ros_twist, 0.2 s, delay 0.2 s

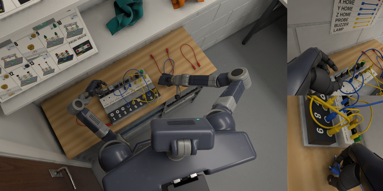R 491 -172 16, 22 -12 -97, 48 88 0, 12, tips 15 28 124, 15 65 125, 6 44 74, -10 40 66, -21 39 59. L 502 192 200, -2 -72 -70, -100 2 0, 12, tips 15 -28 124, 15 -66 125, 6 -43 74, -10 -40 66, -21 -39 59. Base. Camera -8 133 1444, 31 -10 -95, -30 -96 1

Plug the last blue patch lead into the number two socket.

right_twist: {linear: {x: -0.002, y: 0.001, z: -0.005}, angular: {x: -0.09, y: -0.13, z: 0.02}}
right_gripper: {position: 0.012}
right_thumb: {thumb_x: 0.000, thumb_y: 0.000, thumb_z: 0.000}
right_index: {index_x: 0.000, index_y: 0.000, index_z: 0.000}
right_middle: {middle_x: 0.000, middle_y: 0.000, middle_z: 0.000}
right_ring: {ring_x: 0.000, ring_y: 0.000, ring_z: 0.000}
right_little: {little_x: 0.000, little_y: 0.000, little_z: 0.000}
left_twist: {linear: {x: 0.000, y: 0.000, z: 0.000}, angular: {x: 0.00, y: 0.00, z: 0.00}}
left_gripper: {position: 0.012}
left_thumb: {thumb_x: 0.000, thumb_y: 0.000, thumb_z: 0.000}
left_index: {index_x: 0.000, index_y: 0.000, index_z: 0.000}
left_middle: {middle_x: 0.000, middle_y: 0.000, middle_z: 0.000}
left_ring: {ring_x: 0.000, ring_y: 0.000, ring_z: 0.000}
left_little: {little_x: 0.000, little_y: 0.000, little_z: 0.000}
cmd_vel: {linear: {x: 0.000, y: 0.000}, angular: {z: 0.00}}
